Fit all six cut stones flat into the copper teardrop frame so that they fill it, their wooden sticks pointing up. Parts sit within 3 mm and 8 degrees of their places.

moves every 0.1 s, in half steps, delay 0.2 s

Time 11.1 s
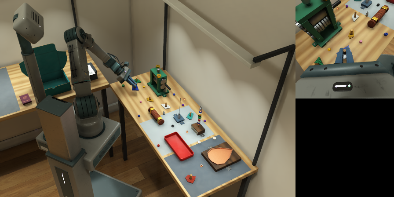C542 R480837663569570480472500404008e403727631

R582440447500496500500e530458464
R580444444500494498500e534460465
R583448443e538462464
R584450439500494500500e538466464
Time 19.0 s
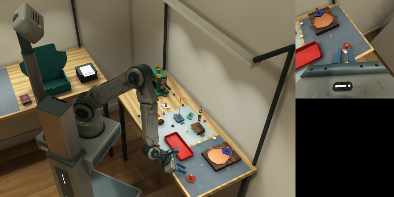C542 R541843499572569502502500400042e489726539

hold
hold
hold
hold
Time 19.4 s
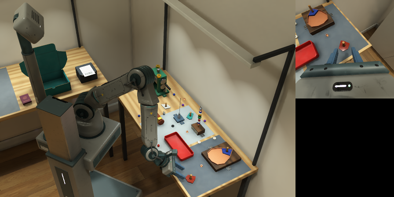C542 R541845498572570499499500400043e490727539

hold
R514510503
R530522504
R542532505e522530495
R545532501
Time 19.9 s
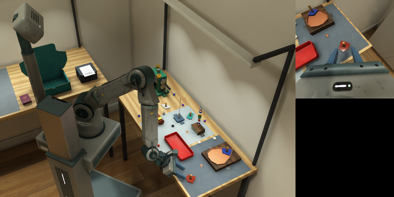C542 R544847498572570499500500400043e492729540

R535526499
R527518501
R514508502
hold
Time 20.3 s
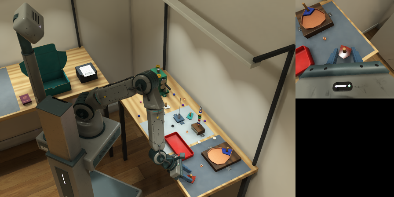C542 R551853498572570499499500400043e496734539

hold
R498500500500500498460
R500500500500500498460
R500500500500500500471
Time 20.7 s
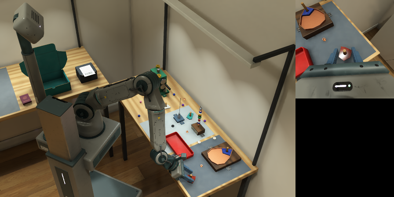C542 R552853498572569499499500400029e496735539

hold
R500496500
R503478503
R512458509500502500500
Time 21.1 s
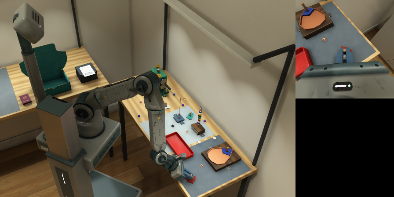C542 R552853498572569499499500400008e496735539

R541452527500506500500
R569458545500510500500
R588468558500510500500
R592478561500510500500
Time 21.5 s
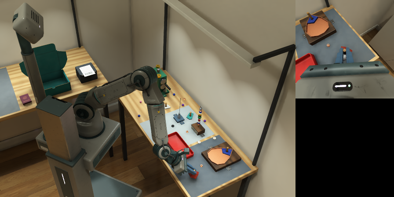C542 R560844503572569497496500400008e493729545

R593480557500510500500
R595482557500510500500e510510534
R594482559500510500500
R591486556500510498500
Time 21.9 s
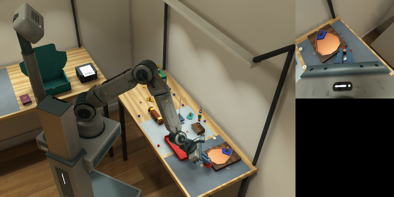C542 R582840517571570491488500401008e495730554

R582496552500508498500
R567508544500506500500
R543520527500504500500
R521526514
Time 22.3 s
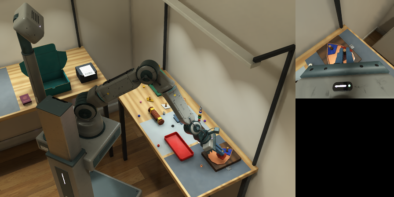C542 R596839526571570488483500402008e499735559

R505518503
hold
R498500500
hold
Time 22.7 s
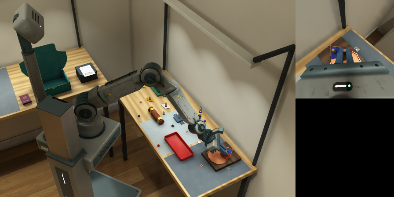C542 R599843528571570487482500402008e501739561

R500502500
R498504501
R495508503
R496512501
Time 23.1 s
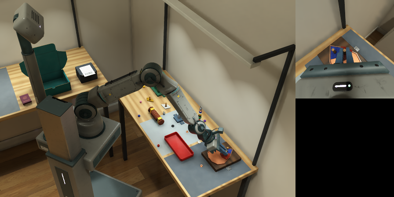C542 R599843528571570487482500402008e502740562

R498514500
R502510500
R502506500
R502506500
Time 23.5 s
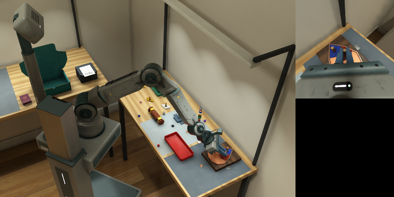C542 R598846528571570487482500402008e503741563

R500508500
R500506500
hold
hold
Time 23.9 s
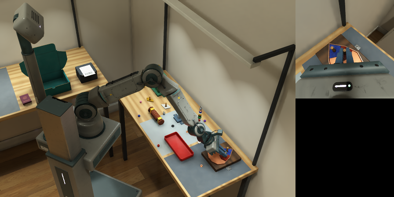C542 R599847528571570487482500402008e503743563

R500500500500502500510
R500500500500502500509
hold
hold
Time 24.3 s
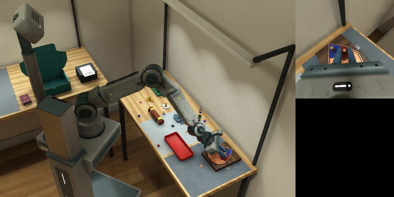C542 R599847528571570486481500402017e503743564

R500500500
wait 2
R491480504
R479460511
R455450530501498502500
R436456550501498504500
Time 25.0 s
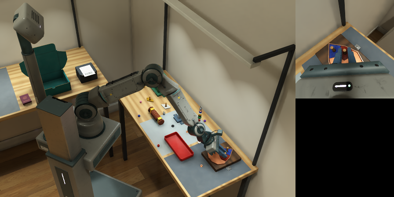C542 R597844529571569486481500402017e501739565

R423466565500498506500e450438549
R420480572500500506527e450448557
R417490574500500506500e452460566
R419496576501498504500
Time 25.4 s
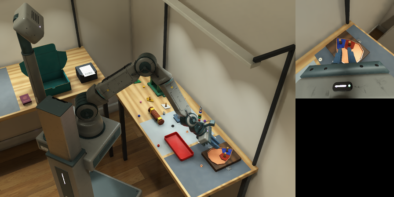C542 R582836541568572488482500402025e491727574

R420498579501498504500
R420502579501500504500
R424504580501500504500
R425506582501500504500
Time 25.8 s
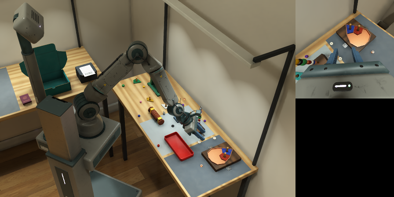C542 R565836557566574489483500401044e481721590

R427506583501500504500
R427508584
R429508585499498504500e436496564
R430508587e433498559
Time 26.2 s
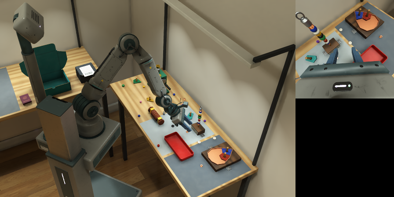C542 R551837572565576489483500401044e469719605

R434508588501500502500e429502558
R433510590501500502500e424508561
R437510591e421512558
R439510592501498504500e418514555
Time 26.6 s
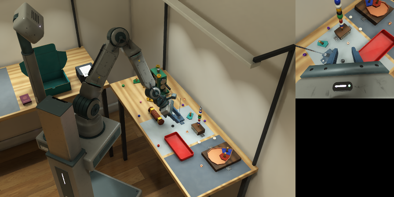C542 R537838590563577490484500401044e454720617

R441510594e417518551
R445510595e416520547
R447512596500500502500e419526541
R451512595501500504500e425528536
